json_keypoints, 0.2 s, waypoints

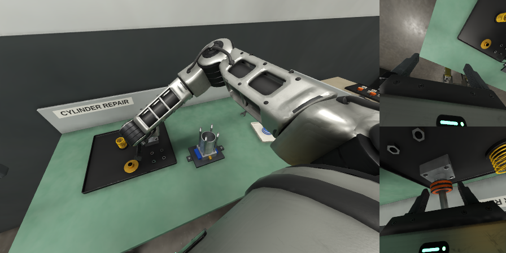R 534 -100 62, 65 -27 -71, 38 92 0, 70. L 395 257 253, 0 0 -100, 0 -100 0, 110. Base. Head -33 45. Camera 108 -44 477, 59 -39 -71, -54 -84 0
{"right": {"points": [456.0, -68.0, 147.0, 517.2, -141.9, 62.0, 551.6, -58.4, 62.1]}, "left": {"points": [394.8, 256.9, 372.8, 394.8, 191.8, 252.9, 394.8, 321.8, 252.8]}, "base": [0.0, 0.0, 0.000], "head": [-0.575, 0.784]}

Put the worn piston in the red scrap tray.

{"right": {"points": [456.1, -68.1, 146.9, 524.1, -125.5, 61.9, 544.9, -75.0, 62.0]}, "left": {"points": [394.8, 256.8, 372.8, 394.9, 191.8, 252.8, 394.8, 321.8, 252.8]}, "head": [-0.573, 0.784]}
